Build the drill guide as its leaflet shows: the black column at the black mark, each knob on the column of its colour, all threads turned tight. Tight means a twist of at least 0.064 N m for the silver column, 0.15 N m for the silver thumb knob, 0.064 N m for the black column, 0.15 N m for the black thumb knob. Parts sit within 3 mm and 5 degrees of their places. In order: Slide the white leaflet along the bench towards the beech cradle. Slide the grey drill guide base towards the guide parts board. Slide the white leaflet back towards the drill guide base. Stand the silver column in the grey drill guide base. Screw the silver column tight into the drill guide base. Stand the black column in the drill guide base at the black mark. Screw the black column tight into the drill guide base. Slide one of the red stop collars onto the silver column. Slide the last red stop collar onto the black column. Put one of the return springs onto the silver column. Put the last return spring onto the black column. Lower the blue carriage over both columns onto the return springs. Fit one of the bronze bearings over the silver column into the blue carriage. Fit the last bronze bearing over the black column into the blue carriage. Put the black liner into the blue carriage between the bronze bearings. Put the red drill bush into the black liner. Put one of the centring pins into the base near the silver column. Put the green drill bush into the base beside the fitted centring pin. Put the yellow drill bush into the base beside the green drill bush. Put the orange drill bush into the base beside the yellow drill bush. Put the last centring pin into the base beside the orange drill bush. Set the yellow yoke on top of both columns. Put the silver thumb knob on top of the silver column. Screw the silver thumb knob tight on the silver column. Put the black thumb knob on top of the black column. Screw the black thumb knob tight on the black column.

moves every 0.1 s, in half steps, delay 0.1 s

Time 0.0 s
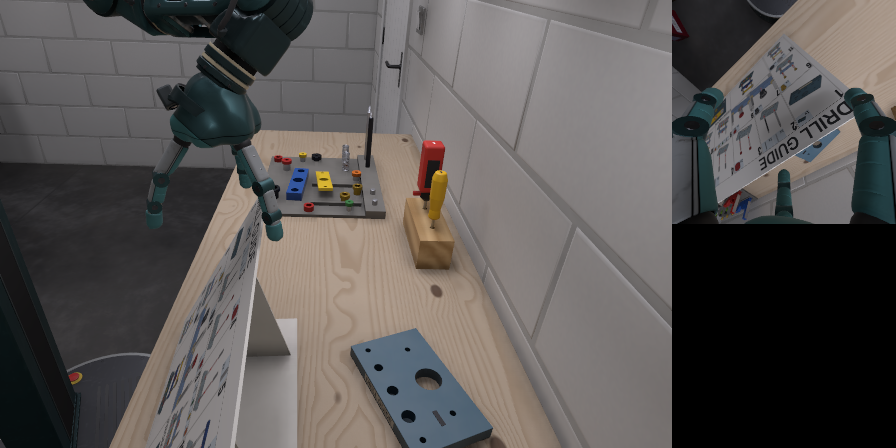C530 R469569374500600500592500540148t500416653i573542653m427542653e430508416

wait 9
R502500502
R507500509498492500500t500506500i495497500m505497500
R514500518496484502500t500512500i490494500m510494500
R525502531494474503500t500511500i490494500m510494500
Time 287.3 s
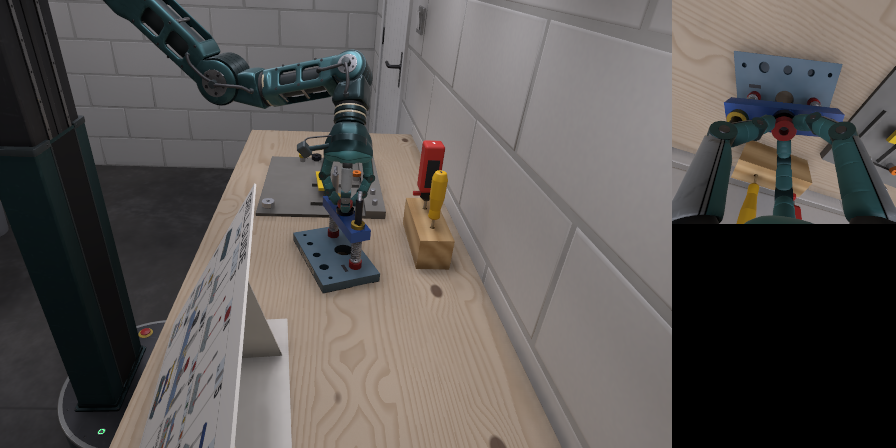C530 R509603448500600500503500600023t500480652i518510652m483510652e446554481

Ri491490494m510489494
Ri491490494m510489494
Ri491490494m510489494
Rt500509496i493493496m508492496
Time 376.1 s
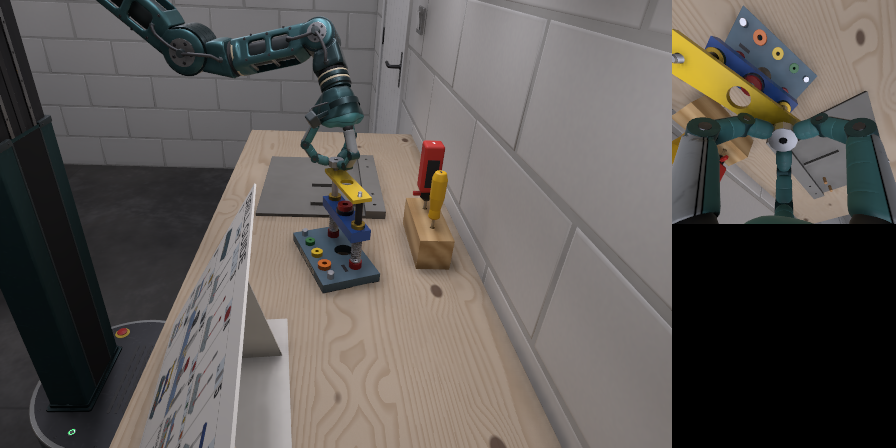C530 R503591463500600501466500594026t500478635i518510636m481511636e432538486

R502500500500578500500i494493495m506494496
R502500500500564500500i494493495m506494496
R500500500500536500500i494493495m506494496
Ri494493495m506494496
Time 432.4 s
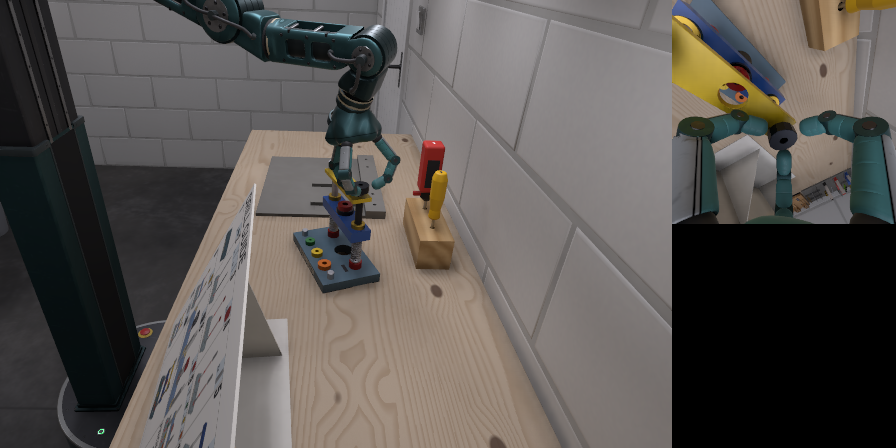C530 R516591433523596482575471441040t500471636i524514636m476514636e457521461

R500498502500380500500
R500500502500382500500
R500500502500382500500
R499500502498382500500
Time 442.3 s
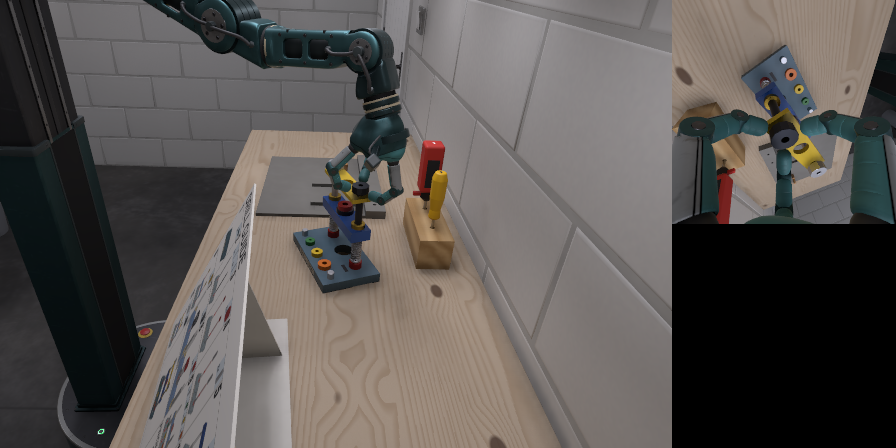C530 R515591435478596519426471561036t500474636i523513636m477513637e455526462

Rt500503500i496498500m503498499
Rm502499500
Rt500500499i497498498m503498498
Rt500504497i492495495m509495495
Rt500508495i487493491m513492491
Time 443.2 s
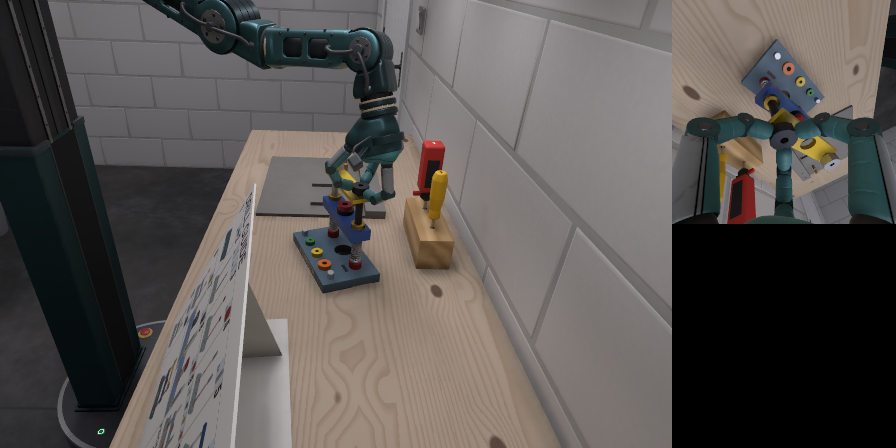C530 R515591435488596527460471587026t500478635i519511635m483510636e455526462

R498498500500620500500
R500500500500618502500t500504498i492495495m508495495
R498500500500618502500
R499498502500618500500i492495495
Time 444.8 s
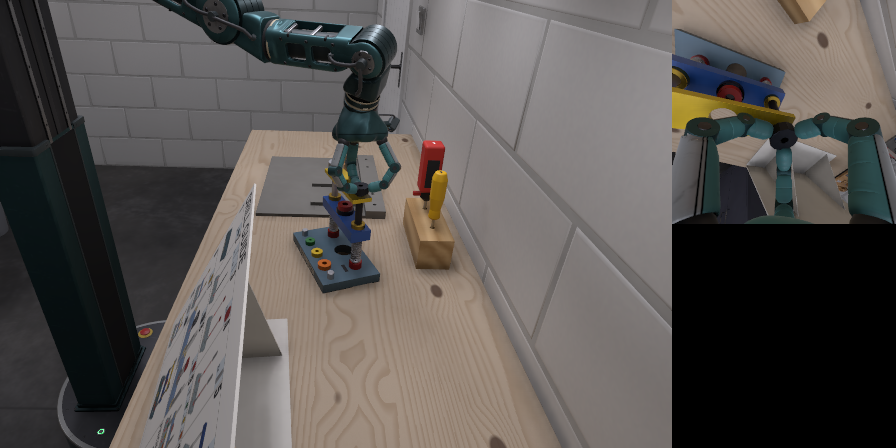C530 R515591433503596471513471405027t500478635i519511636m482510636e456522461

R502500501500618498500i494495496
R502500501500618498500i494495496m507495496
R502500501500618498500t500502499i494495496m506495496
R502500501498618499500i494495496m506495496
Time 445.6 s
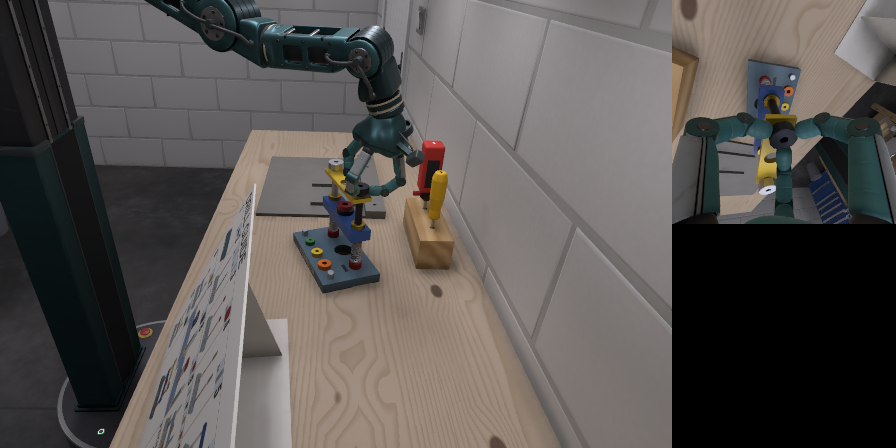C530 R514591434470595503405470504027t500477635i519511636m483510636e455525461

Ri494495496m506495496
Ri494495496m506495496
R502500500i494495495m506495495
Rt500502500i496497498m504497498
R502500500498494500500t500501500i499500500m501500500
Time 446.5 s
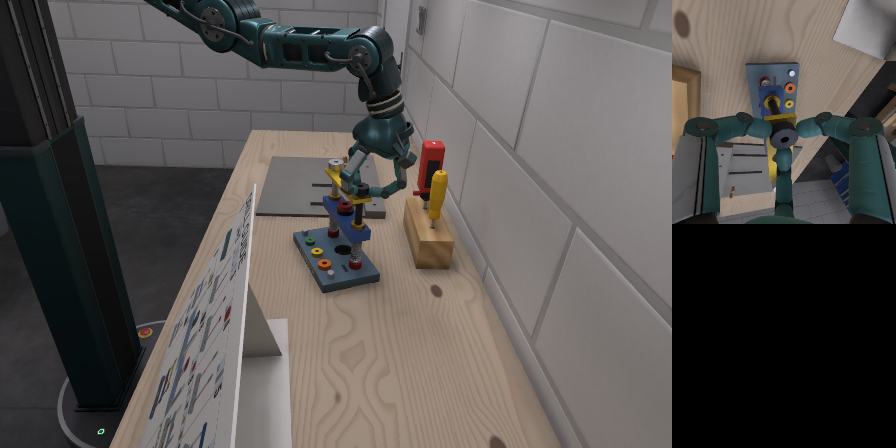C530 R514591434471596503405471510031t500476635i521512636m481511636e454527462

R500500498500396500500t500496500i503502500m497502500
R501500498500386500500t500498500
R500500498500382500500m496502500
R500498500500384500500t500500501
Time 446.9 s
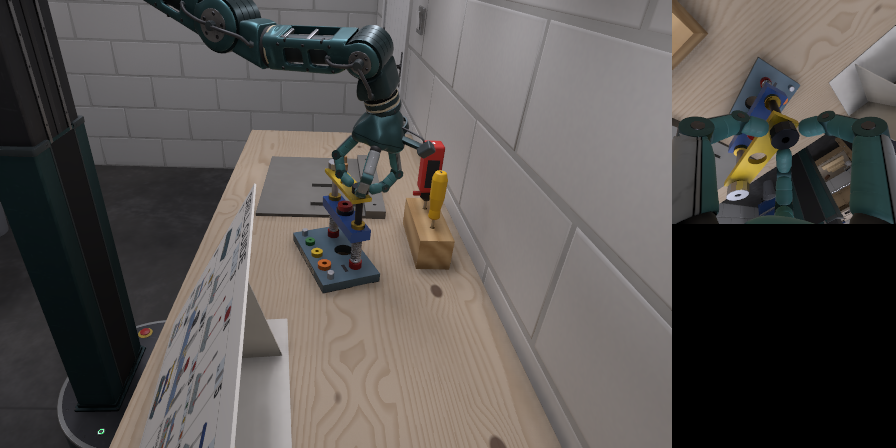C530 R514592434475596485419470450037t500472635i524514636m479512636e455525462

R500500500500384500500
R500498500500384500500
R500498498500384500500
R500500498500384500500
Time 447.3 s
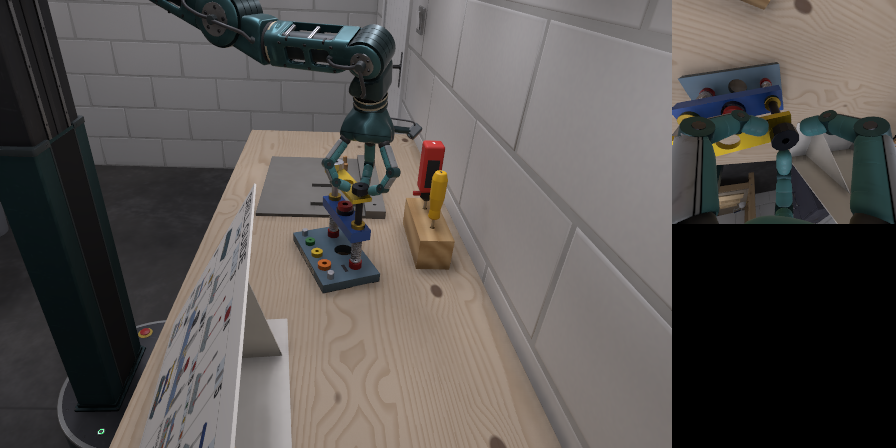C530 R515591433499595470497470405040t500472636i525514636m476514636e456523461

R498502500500384502500t500499500
R499500502500384502500m499500500
R500500502500384500500
R500500500500382500500
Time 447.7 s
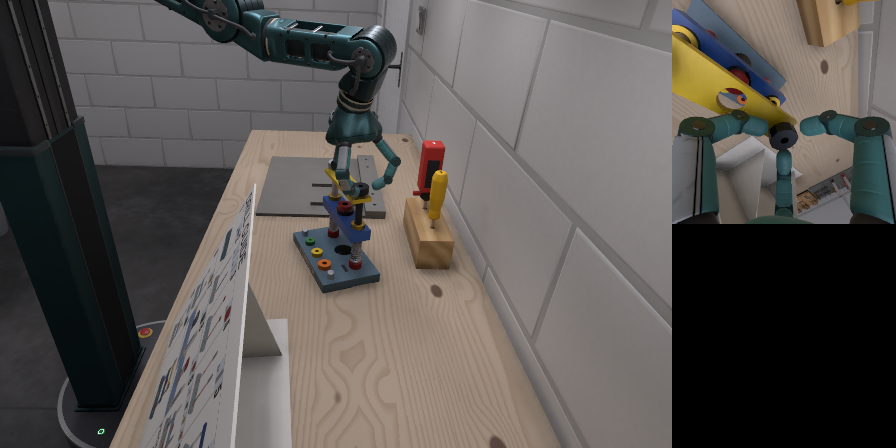C530 R516591433522596480571471436040t500471636i525514636m476514636e456522461

R500500500498382500500
R500500502498384500500
R500500502500384500500
R500500502500384500500
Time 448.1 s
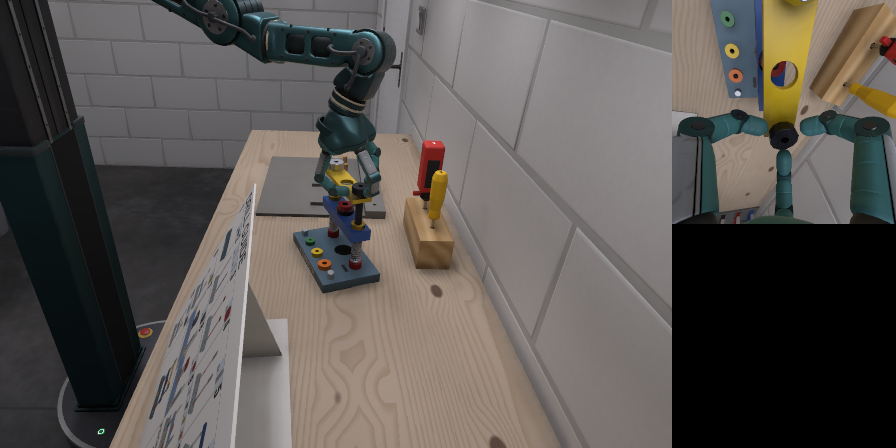C530 R516591434530595501595470504041t500471636i525514636m475514636e456523462

R500500502498382500500
R500500502498382500500
R500500500500384500500
R500500500500384500500
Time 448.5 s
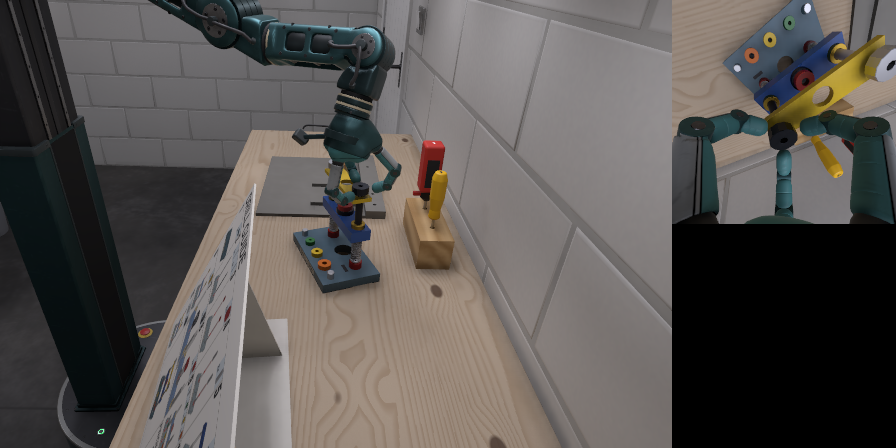C530 R516591435518595523558470576041t500471636i525514636m475514636e456524462

R500500500498384500500
R500500502498384499500
R500500502500384498500
R500500500500384500500
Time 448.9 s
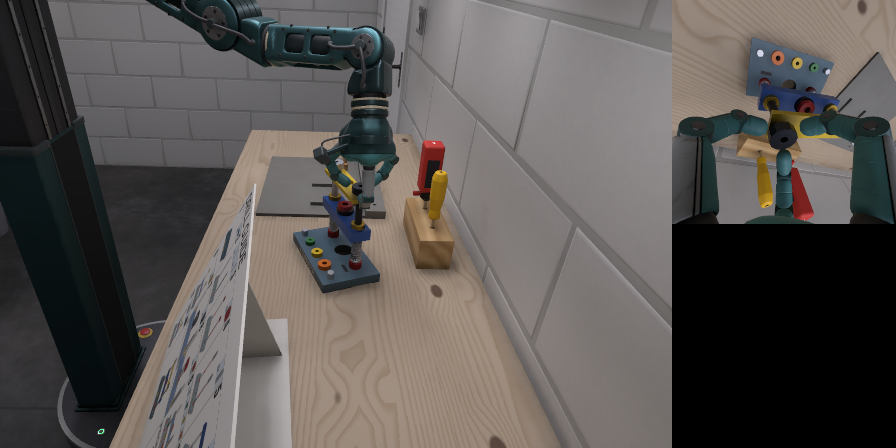C530 R515591435491596528469471590041t500471636i525514636m475514636e455526463

R500500498500406500500
R500500498500452498500
R500500498500486498500
hold
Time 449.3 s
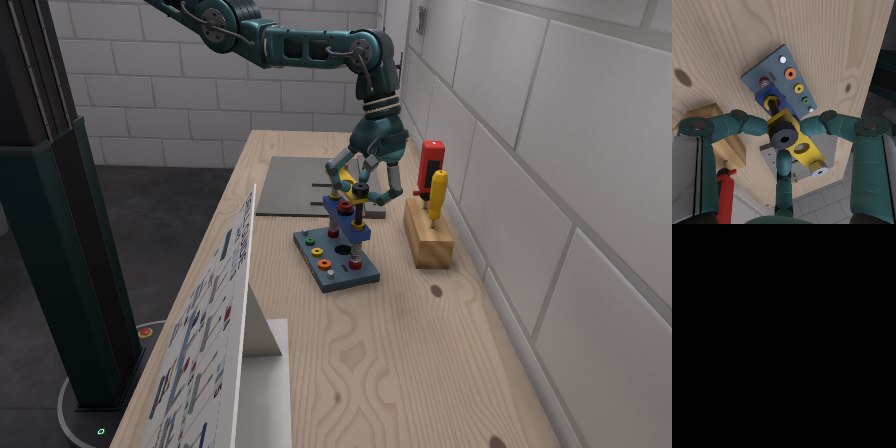C530 R515591435478596519427471562041t500471636i525514636m475514636e455526462

hold
Rt500505500i496498500m504498500
hold
R500500500t500505500i496498500m504498500
Rt500503500i496498500m504498500
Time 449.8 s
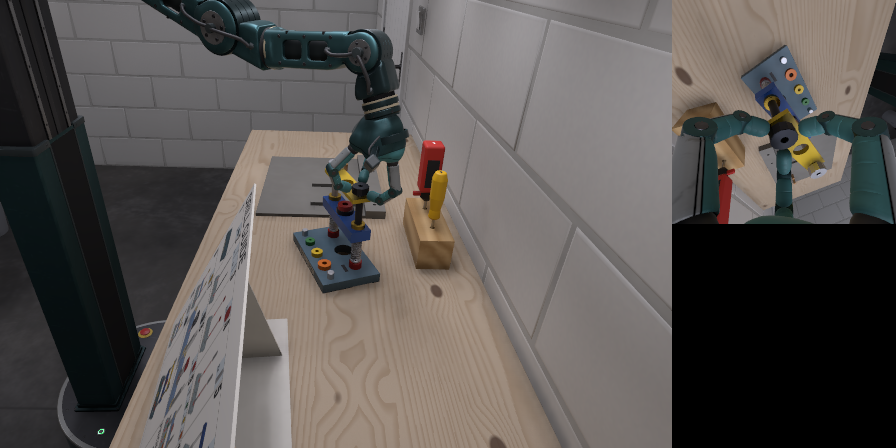C530 R515591435478596519426471561035t500475636i522513636m478513636e455527462

Rt500500499i498499499m502499499
Rt500505496i491495494m509495494
Rt500510493i485491489m514492489
Rt500511494m514492490
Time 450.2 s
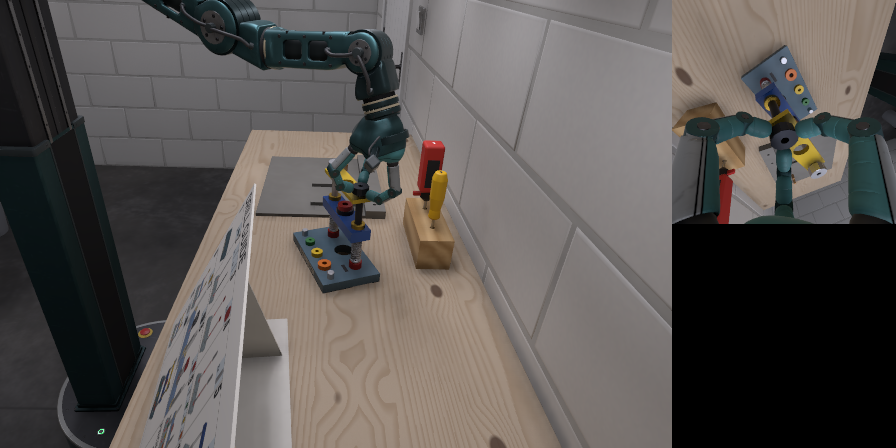C530 R515591435478596519426471561029t500476635i519511636m481511635e455527462

R500498500500522500500t500506497i490494494m509495495
R500498500500568500500t500505498i492495495m508495496
R498498500500604500500t500504498i493496495m507496496
R498498500500616502500
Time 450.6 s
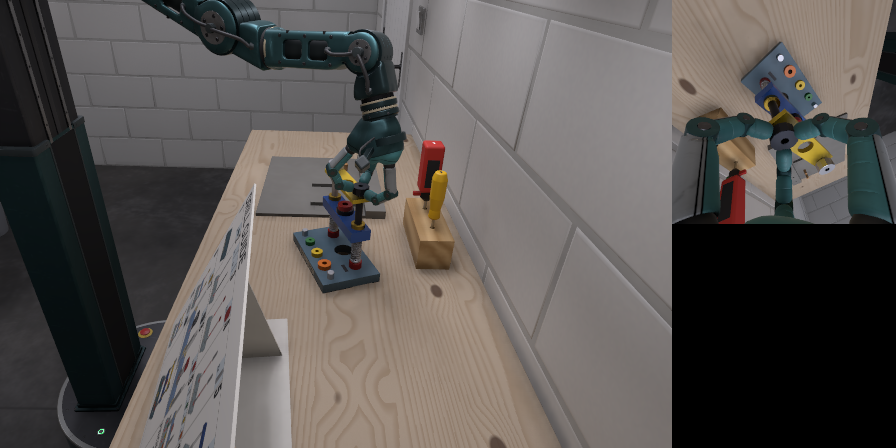C530 R515592435485596525450471582026t500478635i518511635m482510635e455527462

R499498502500618502500
R499498502500618500500t500505497i492495495
R499498502500618500500m508495495
R499498502500620502500m507495495
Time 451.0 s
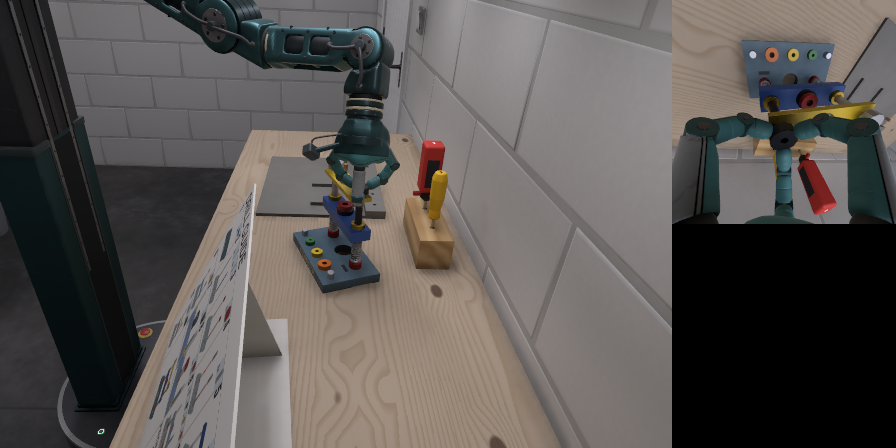C530 R515592435507595529522470593027t500477635i518511635m482510635e455526462

R500498502500618502500i493495495
R500498502500618500500t500504498
R499498502500618500500
R499498502500618500500
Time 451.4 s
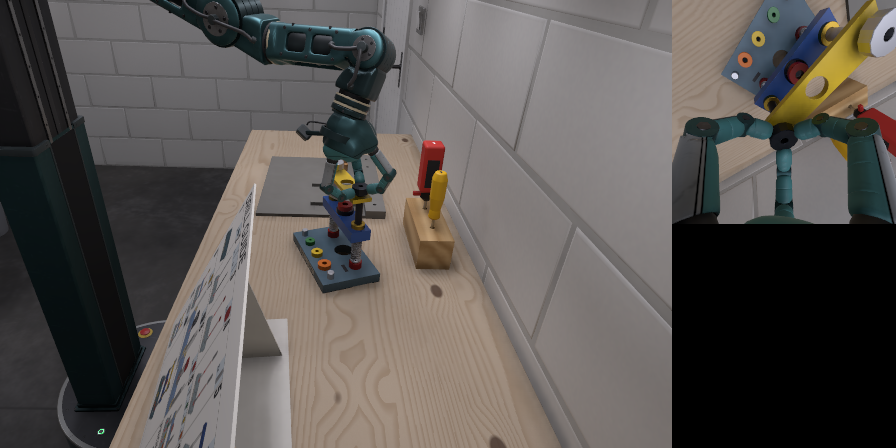C530 R516592434527596512586470541026t500477635i518510635m482510635e456523462

R500498502502616500500
R500498502502616500500
R500498502500618500500
R500498502500618500500
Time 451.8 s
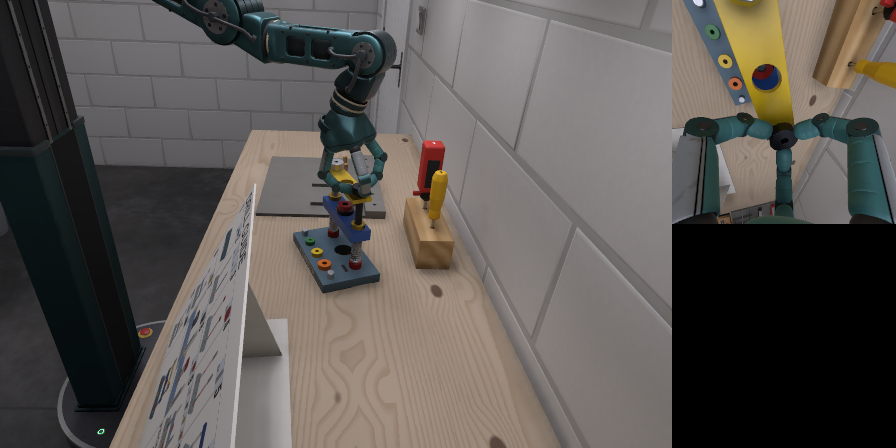C530 R516592434525595484582470451027t500477635i518510635m482510635e457522462

R500498502502618500500
R500500500502618500500i493495495m507495495
R500498500500618500500i493495495m507495495
R500498502500618498500i493495495m507495495
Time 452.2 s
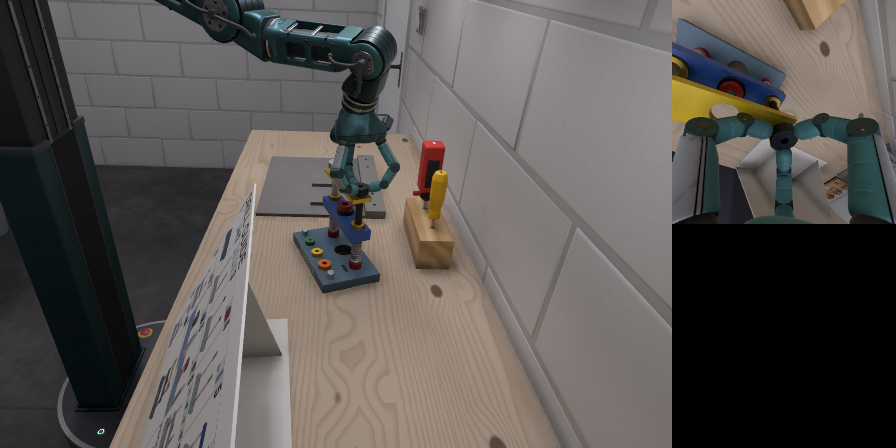C530 R515592433507596472524471407027t500477635i518511635m482510635e457521461

R500500502500618498500i493495495m506495495
R500500500500618498500i493495495m506495495
R500498500500618500500i493495495m506495495
R500498500498618500500i493495495m506495496
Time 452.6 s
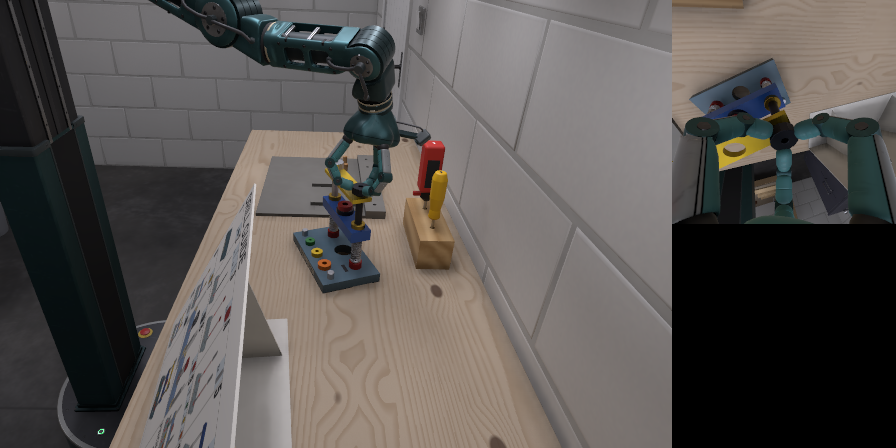C530 R515592433482596477444471423027t500477635i518511635m482510634e456524461

R500500500498618500500i492494495m506495496
R500500500498618499500i492494495m506495496
R500498500498596499500i492494495m506495496
R500498500498550499500i493494495m506495495
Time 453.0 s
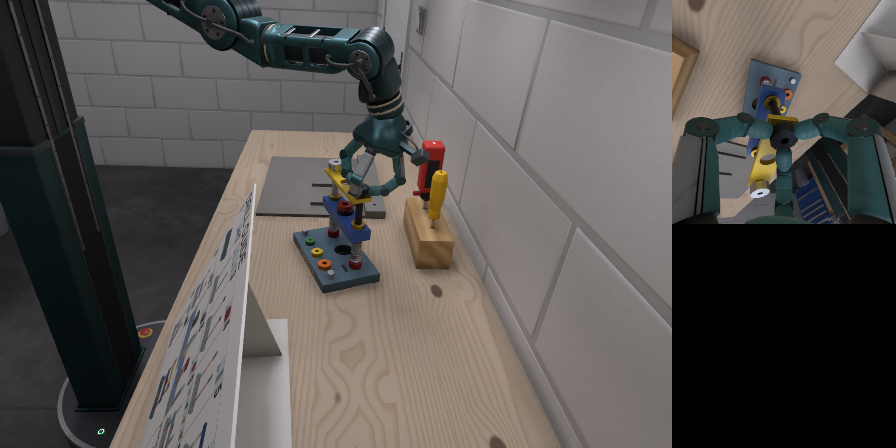C530 R514592434471596503404471503027t500477635i518511635m482510635e455526462

Ri493494495m506495495
Ri493494495m506494496
Rt500502500i496496497m503496498
Rt500501500i498498499m502498499
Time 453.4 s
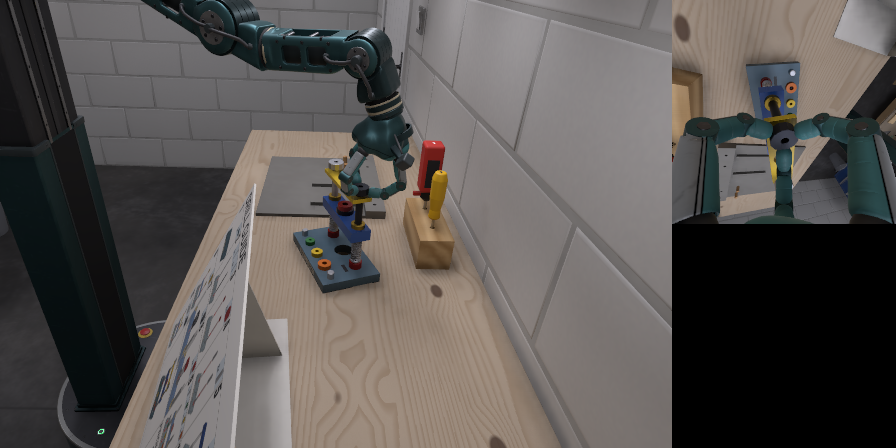C530 R514592434472596506406471516027t500477635i518511635m482510635e454527462

R500500500499496502500t500500499i499500500m501500500
R500500500499492502500t500499500i501500500m500500499
R500500500500490500500m499501499
R500500500500470500500t500498499i501501499m498501499
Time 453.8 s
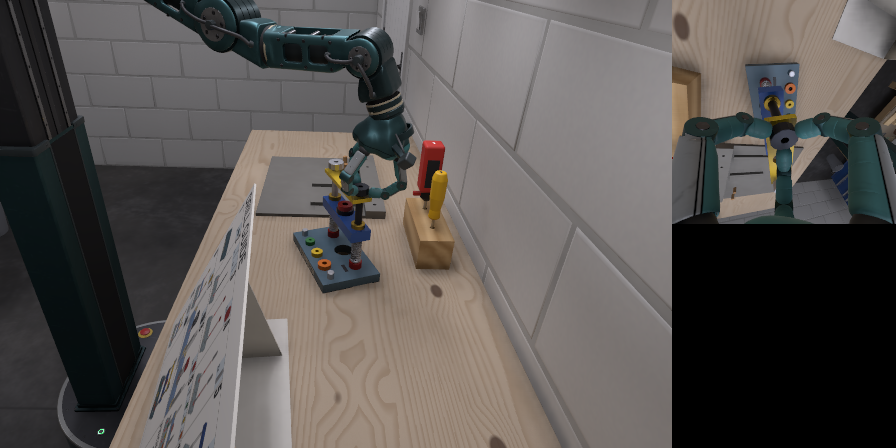C530 R514592434471596504405470513029t500476635i520511636m481511635e455525462

R500500500500428500500t500497500i502501499m498501500
R500500500500396502500t500496499i503502499m497502500
R498500500499384502500t500498500
R500498500500384500500i502501500
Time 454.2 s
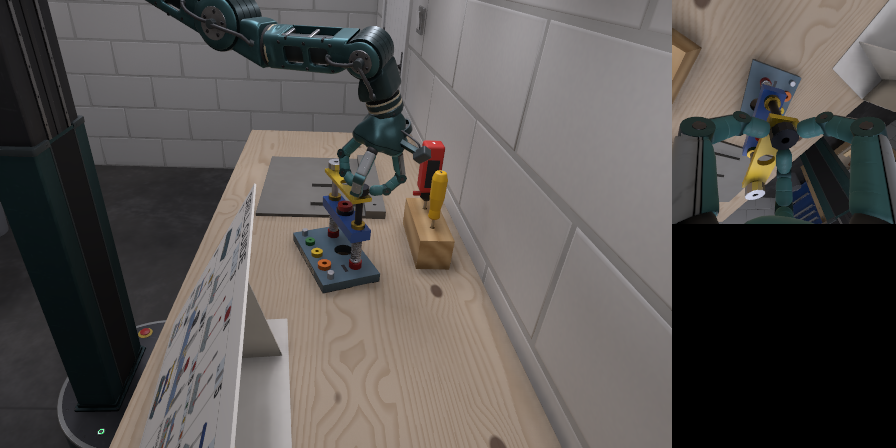C530 R514592434472595487414470459035t500473635i522513635m479512635e456524462

R500500500500384500500t500500501i501501501m498501501
R500500498500384500500i501501501
R498500500500382500500t500499501
R498498500500384502500t500499501m499501501
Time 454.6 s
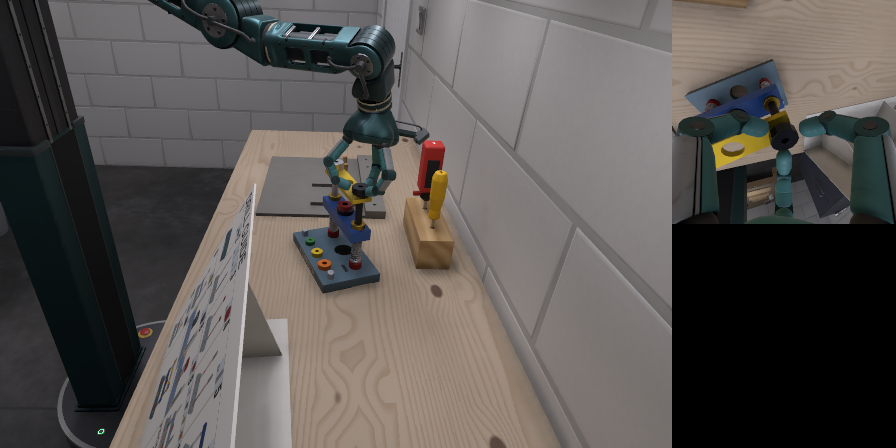C530 R515592433493595470477469408038t500472635i524514636m477514635e455524462

R498500500500384502500i501500501
R498504500500384502500
R500504498500384500500t500499501
R500502498498384500500
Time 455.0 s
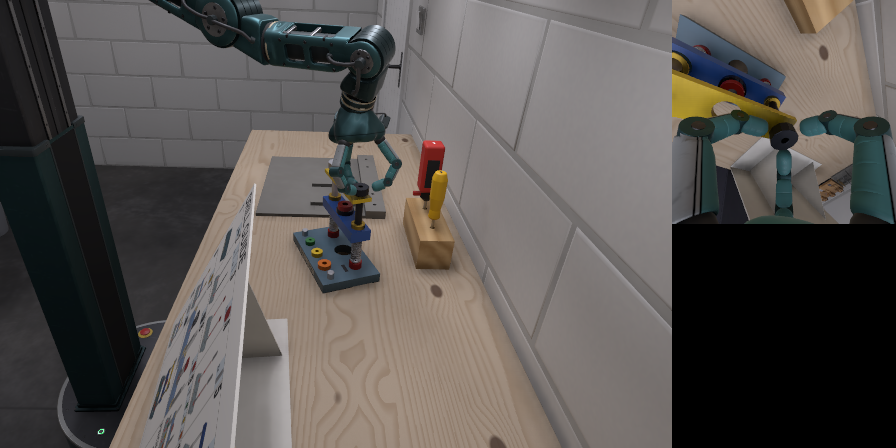C530 R516591434518595476556470423040t500472636i525514636m476514636e456523462

R499504496498384500500
R501502498498382500500
R500500500498382500500t500500501
R500500502498382500500
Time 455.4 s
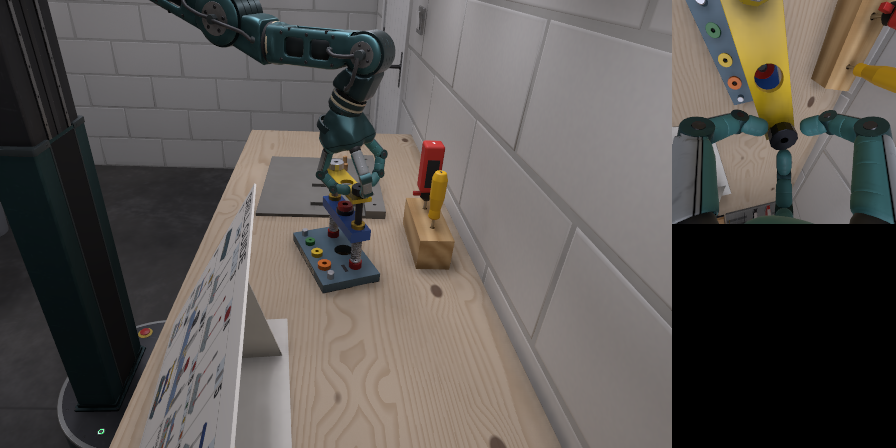C530 R516592434530595498595470493040t500471636i525514637m476514636e456524462

R502500501498384500500
R500500502500384500500
R500500502500384500500
R500500500498384500500
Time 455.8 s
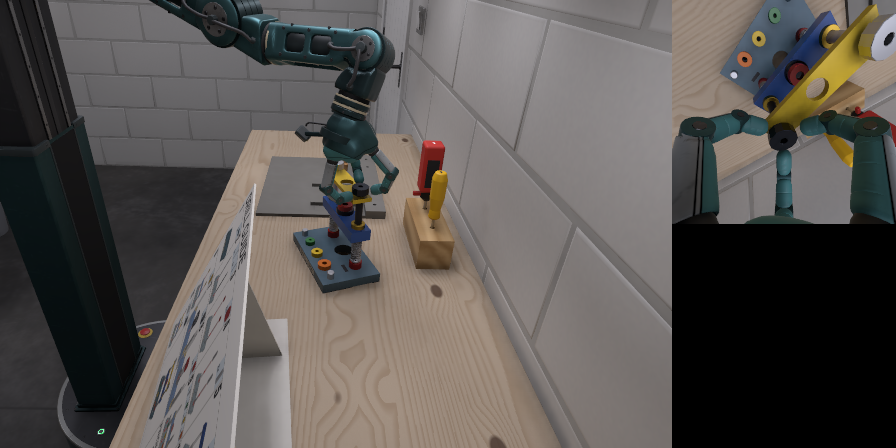C530 R516592435523595520573469561040t500472637i525514637m476514636e456524462

R502500500498384500500
R502502500500384500500
R502500500500384498500
R500500500500384498500
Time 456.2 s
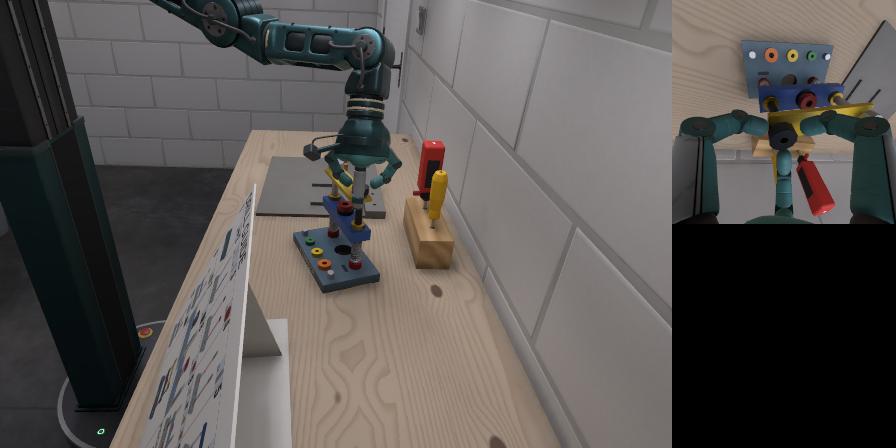C530 R515592435496595530489469595040t500472637i525514637m476514636e456524462

R498500500500384500500
R500500500500406500500
R501500498500450498500
hold
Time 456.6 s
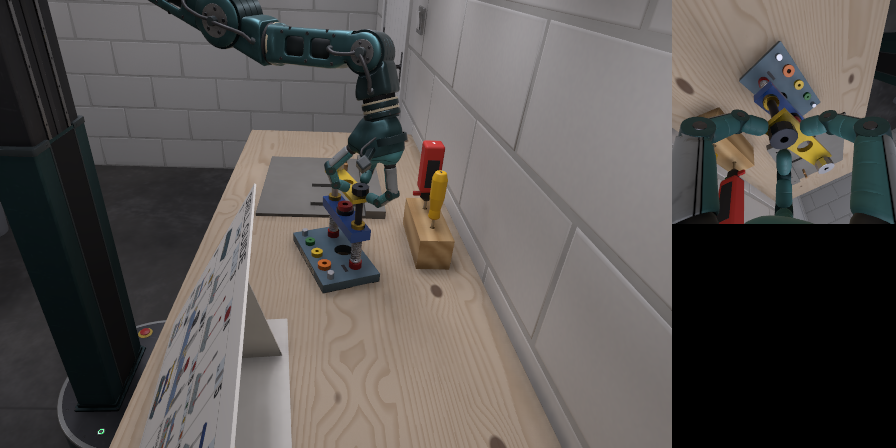C530 R515592435477595520428470562040t500472637i525514637m476514636e456524462

hold
hold
Rt500505500i496497500m504498501
hold
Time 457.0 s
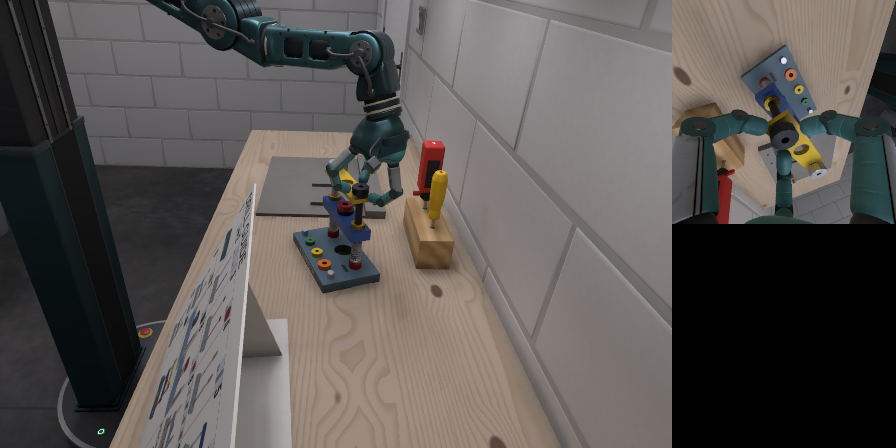C530 R515592435477595519426470561039t500472637i524514637m476514636e455525462

Rt500505500i496497500m504498500
Rt500503500i496498500m504498500
Rt500502498i495497497m505497497
Rt500507494i489493492m512493492
Rt500511491i484491487m517490487
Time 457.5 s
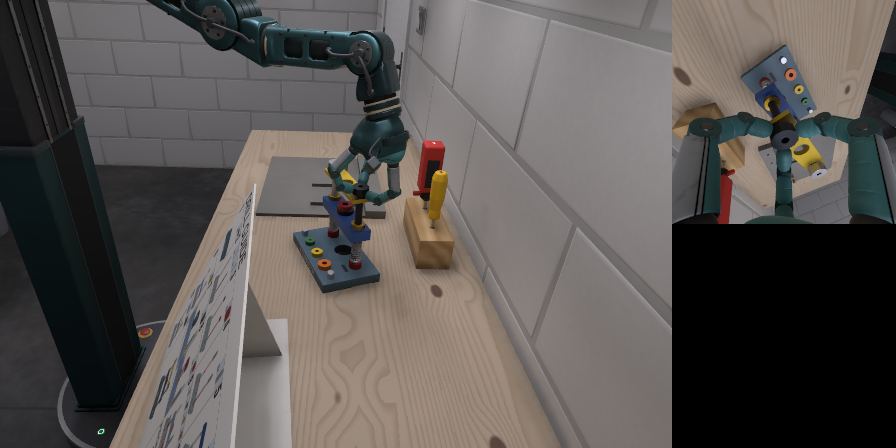C530 R515592435477595520427470561028t500477636i519511636m481511636e455525462

Rt500509494i486492490m514492490
R500496500500522500500t500507497i488493493m511493493
R498496500500568500500t500505498i490494494m510494494
R498498500500604500500i491494495m509495495
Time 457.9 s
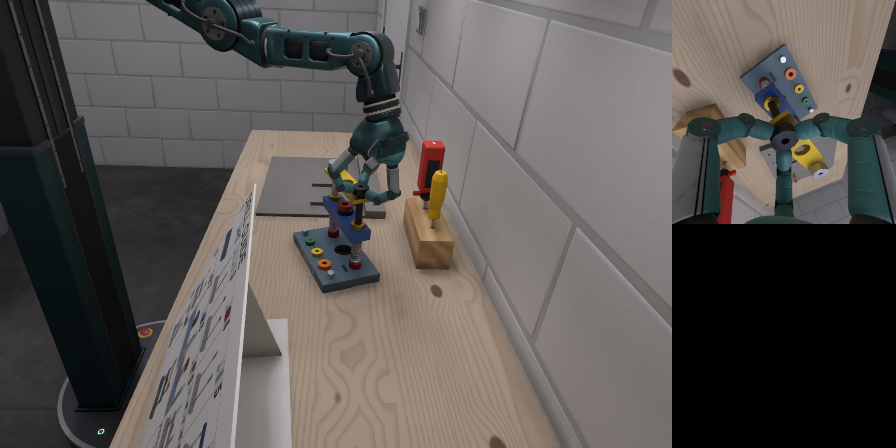C530 R515592435480595523435470570026t500479635i519511635m482510635e455525462

R498498500500616500500t500504498i492495495m507496495
R498498500500618502500t500503499i493496496m506496496
R498498500500618502500i494496496m506497496
R499498502500618500500t500502499i495497497
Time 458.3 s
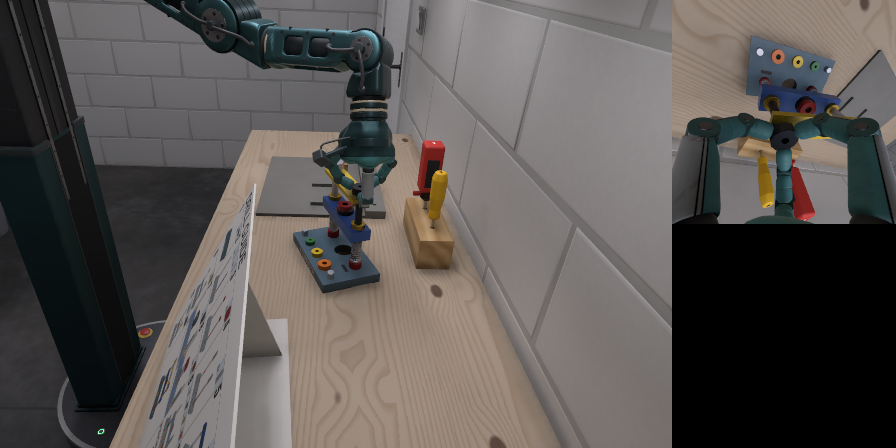C530 R515592435504595530511469595027t500478635i519511636m482511636e455525462

R499498502500618500500m505497497
R499498502500618502500
R499498502500618502500
R499498502500618500500i495496496m506496496
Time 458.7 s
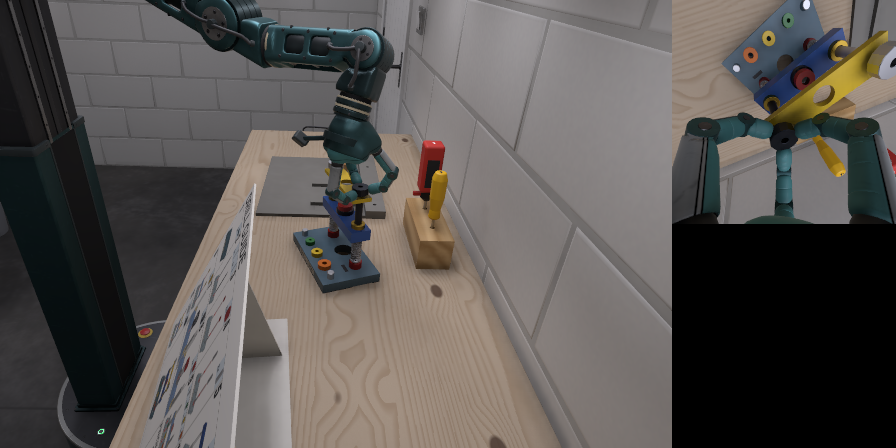C530 R516592434524595518574470559027t500478635i519511636m481511636e456524462

R500498502502618500500
R500498502502618500500
R500498502500618500500i495496497m506496496
R500498502500616500500t500504498i494496496m507496495
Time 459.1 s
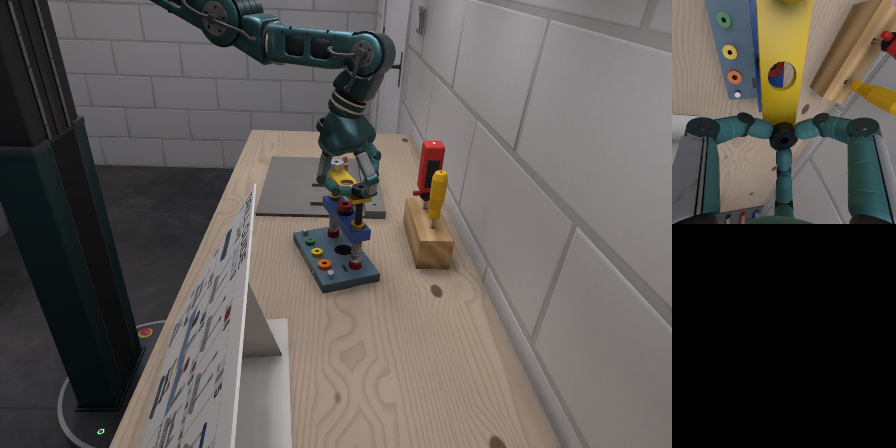C530 R516592434530595493593470479027t500477635i519511635m481511636e456523462

R500498502500616500500i494496496
R502500501501618498500i494495496
R502500501500620498500t500502499i494495496
R502500501500620498500i494496496m506496496
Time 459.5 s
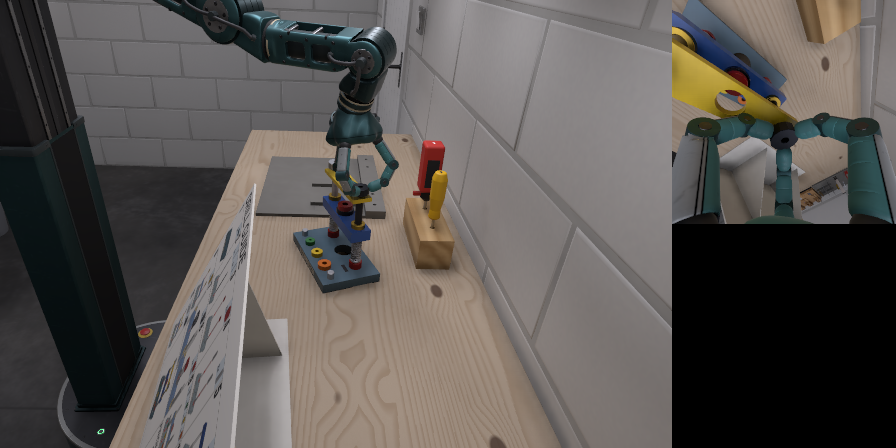C530 R515592433513595473544470415027t500478635i519511636m481511636e456522462

R502500501500618498500i495496496m505496496
R502500500500618498500t500501500i495496496m505496496
R502500500498620500500i495496496m505496496
R502500500498620500500i495496496m505496496
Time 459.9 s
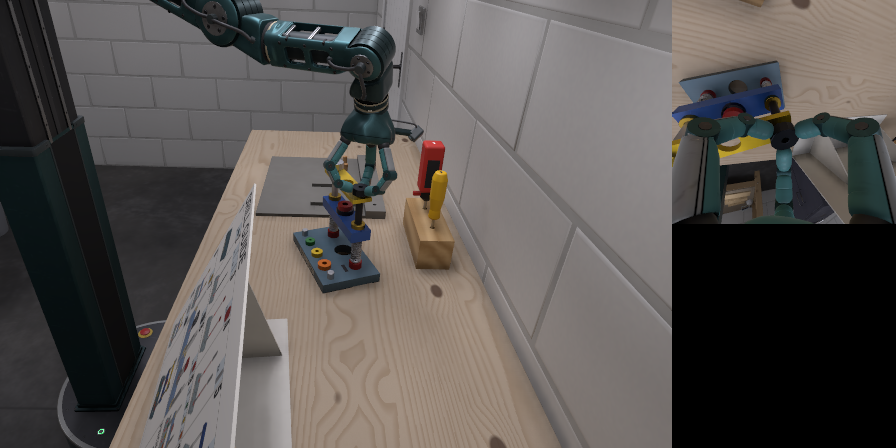C530 R515592433487595473462470412027t500478635i519511636m481511636e456523461

R502500500498618499500t500502499i494495496m506496496
R502500500498616499500t500503499i493495496m506495496
R502500500498618500500i493495495m507495495
R502500500498596500500i493495495m507495495
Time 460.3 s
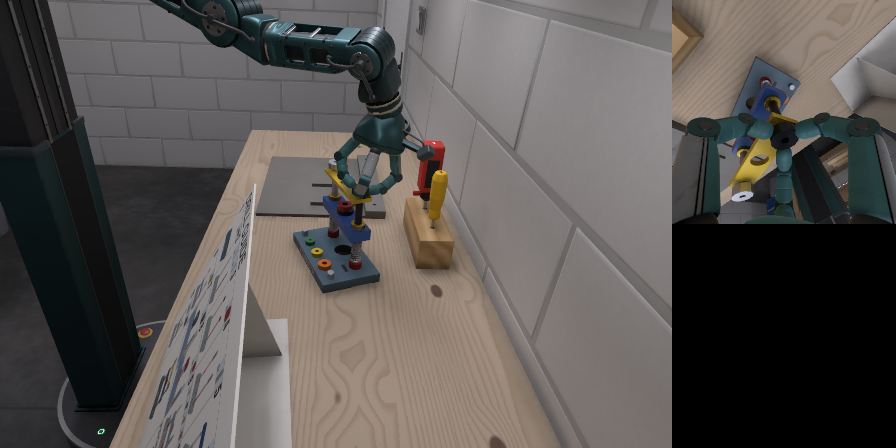C530 R514592434471595493408470474027t500478635i519511636m482511636e456523462

R502500500498548499500i493494495m506495495
R500500500498514499500i493495495m506495495
Ri493494495
Rt500502499i493495495
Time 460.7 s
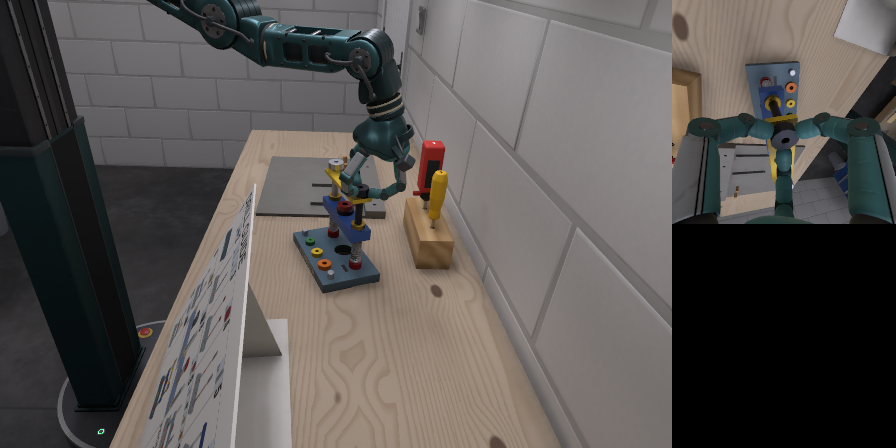C530 R514592434471596506406471516027t500478635i519511636m482511635e455525462

R500500500499498502500t500501500i496497498m503497498
R500498500499496502500t500501500i499500500m501500500
R500498500498492500500t500499500i501500500m499500500
R500500500500490500500t500498500i501501500m499501500
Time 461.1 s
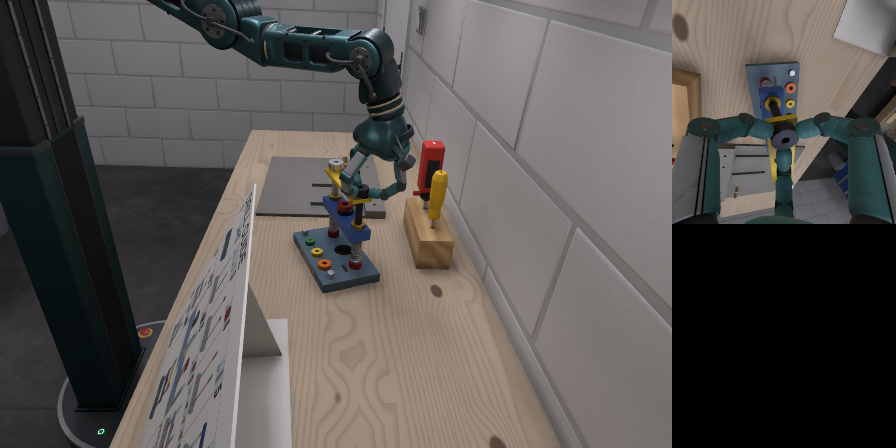C530 R515592434471595505406470515028t500478635i520511636m481511636e456524462

R498500500500470502500t500497500i501501499m498501499
R498500499500434502500t500497500i502501499
R500500500500408500500t500496500i503502499m497502500
R500500500500398500500i503502499
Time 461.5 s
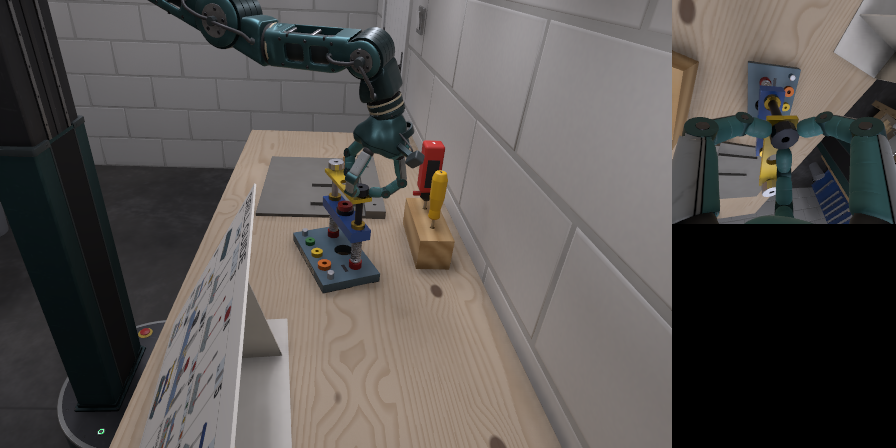C530 R514592434470595497405470490033t500475635i522513636m479512635e456524462

R500500500500396500500i502501500m497502500
R500500500500396500500t500499501m498501501
R498500500500398500500t500499501i500500501
R498500500500396500500
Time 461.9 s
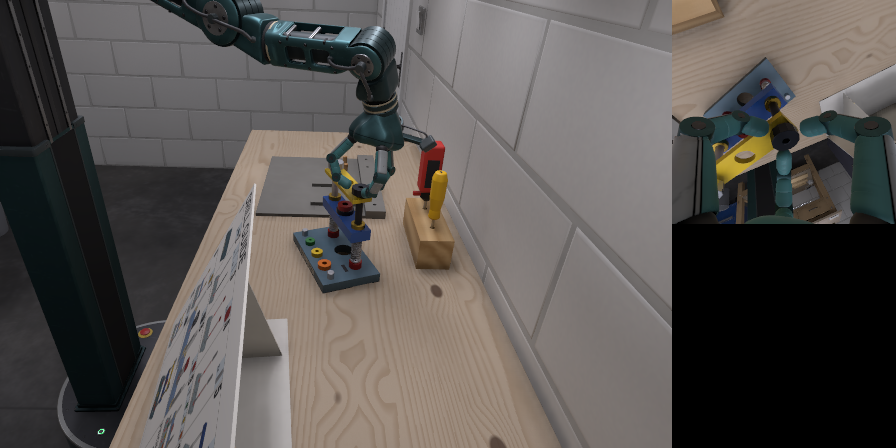C530 R515592434483595475446470421039t500472636i524514635m476514636e456523462

R498500499500396502500t500499501
R498502499500396502500
R498502499500398502500t500498501
R494506499500398502500t500498501
